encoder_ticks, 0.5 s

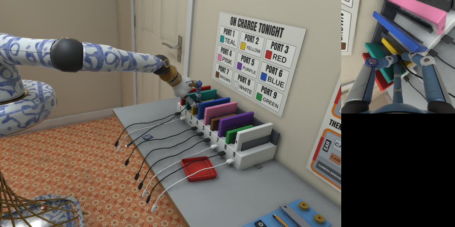R joints 56 84 72 77 77 -33 33, 761 -193 905, 71 1 -71, -71 0 -71, 15, tips 0 -10 144, 17 8 145, -17 8 146. Torso joints 578. Base. Camera 201 -1005 1367, 42 77 -47, 89 -46 4
2689,3000,2872,2926,2926,1671,2426,15,0,-10,144,17,8,145,-17,8,146,578,0,0,2048

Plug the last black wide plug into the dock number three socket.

2691,2999,2871,2930,2924,1672,2429,30,0,-19,146,23,14,147,-19,11,147,578,0,0,2048
